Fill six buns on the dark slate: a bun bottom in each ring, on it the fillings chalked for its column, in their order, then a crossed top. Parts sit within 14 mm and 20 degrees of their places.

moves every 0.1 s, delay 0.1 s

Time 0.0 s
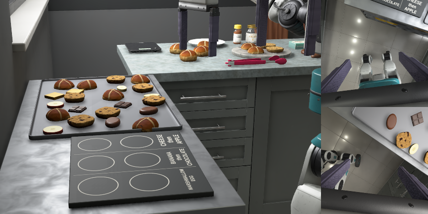C517 R527569609500600500441500581128e564518672 L570549516500600500442500581128e626496469

hold
B502500496
B506500486
B512500472
B517499458
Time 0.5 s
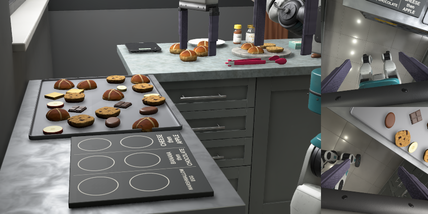C517 R527568612500600500445500583128e566518674 L566549518500600500445500584128e620496468

R499501501 B522499447
L499500501 B526499438
R500500501 L499500501 B529498431
B531498427
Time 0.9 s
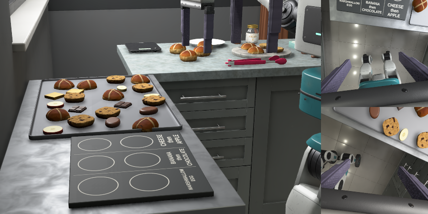C517 R528569625500600500458500591128e574519680 L551549527500600500459500591128e601496469

B531498426
B530498428
R501500500 B528498433
B525498441
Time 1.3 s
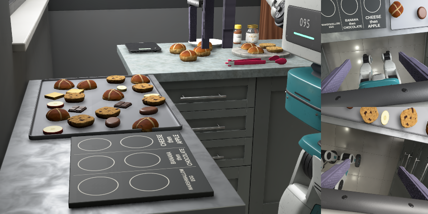C517 R532569644500600500479500598128e589519687 L533549542500600500480500598128e569496475

B521499451
B515500463
R500499499 B510500476
B504500490
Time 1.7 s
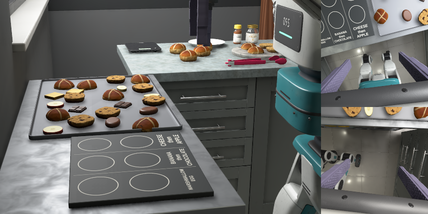C517 R536569655500600500493500600128e600519690 L523549554500600500493500600128e548496483

R500500499 L501500499 B504500505
B508500521
R499500499 L499500498 B515500537
R497500499 B522501550
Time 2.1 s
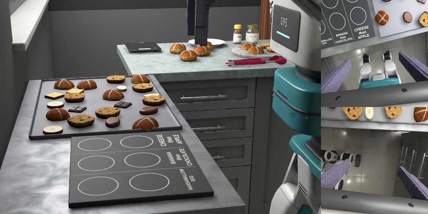C517 R531568652500600500490500599128e596518689 L521549551500600500490500600128e546496482

B527501561
R499500499 B529502567
L500500499 B530502570
R500500499 B529502569
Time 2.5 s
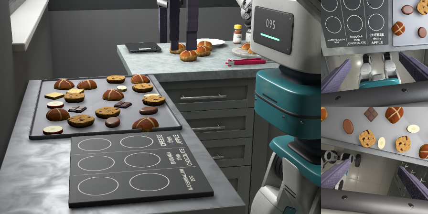C517 R502569632500600500472500596128e562518682 L512549531500600500472500596128e549496470

B527502565
B523501556
B518501543
B512500529
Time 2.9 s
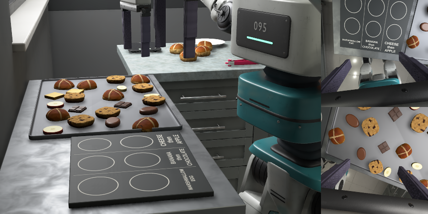C517 R479569608500600500454500589128e527518667 L507549510500600500454500589128e556497456

R501500502 L501500502 B506500514
L500500502
R501500502
hold
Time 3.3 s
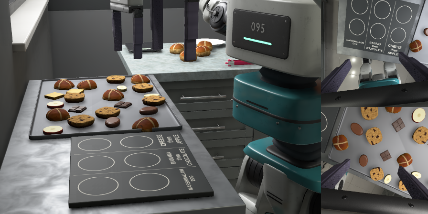C517 R475569603500600500451500587128e518518662 L507549506500600500451500587128e558497453

hold
hold
hold
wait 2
R498502500499500500500
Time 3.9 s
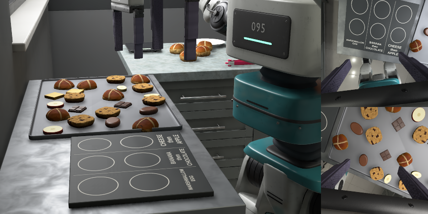C517 R475569603500600500451500587128e518518662 L507549507500600500451500587128e558497453

R495505501497501500500
R492507501496502499500e497514503
R489510500495502499500e494518502
R487513498494501499500e492524502
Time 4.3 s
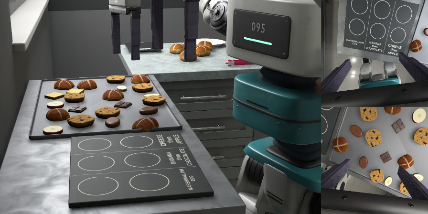C517 R473571603501600495453504588128e518522663 L507549507500600500451500587128e558497453

R485516495493500499500e490528501
R483518492494500499500e486529498
R482520487494499499500e482528495
R481520483495497499500
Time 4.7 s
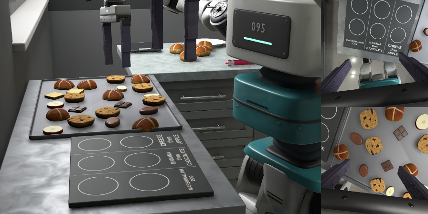C517 R466578601503599485453514587128e513533663 L507549507500600500451500587128e558497453

R480520479496495500500e477525486
R481519475498494500500e475521482 Le501499500
R481516472500493501500e472515479
R480512470501492503500e472510476
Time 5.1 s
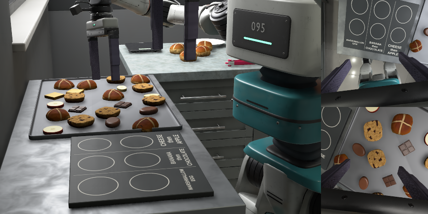C517 R456587589505598481445519582128e500546655 L507549507500600500451500587128e558496453

R481511471503492503500e474504476
R482507473504492504500e476500475
R483503476505492505500e479495477
R485501479505493505500e483492480
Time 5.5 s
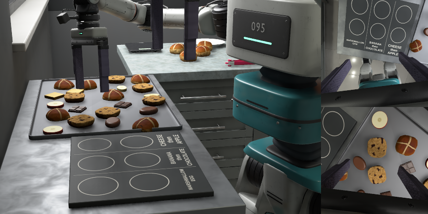C517 R449590579503599486436512576128e491547646 L507549507500600500451500587128e558496453

R486499483505495505500e486492482
R488498487504496505500e489493485
R491498491503496504500e492493489
R494498495502498503500
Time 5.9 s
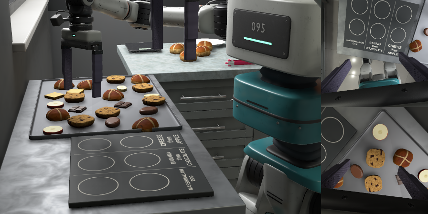C517 R444590572497600493430502571128e485543638 L507549506500600500451500587128e558496453

R497499498
R500500499
hold
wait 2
R500507500500499500460
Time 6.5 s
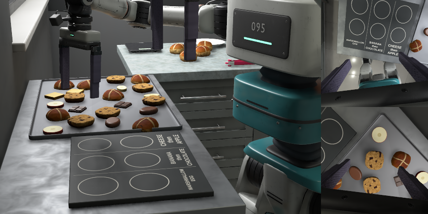C517 R442590571495600495429500570128e484542636 L507549506500600500451500587128e558496453

R500515500501498500460
R500525501501498500460
R500530501500498500500
R500525501500498500500
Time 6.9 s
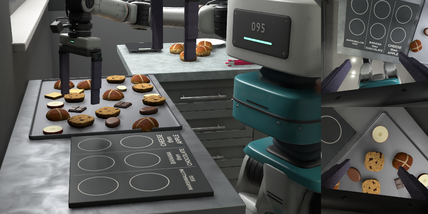C517 R442596571495600496427499569128e484544637 L507549506500600500451500587128e558496453

R500514501
R500505500500499500471
R500502500
hold
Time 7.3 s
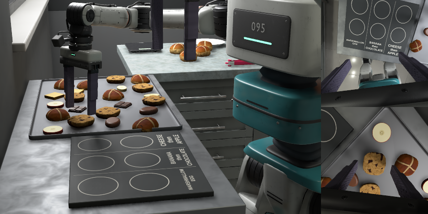C517 R442603571495600495426500567088e485546638 L507549506500600500451500587128e558496453

hold
hold
hold
hold
R500506500499499500500
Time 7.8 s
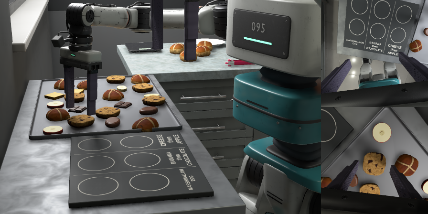C517 R442603571495600495426500567084e485546638 L507549506500600500451500587128e558496453

R500512500499498500500
R500517500500498500500
R500519500
R500516499
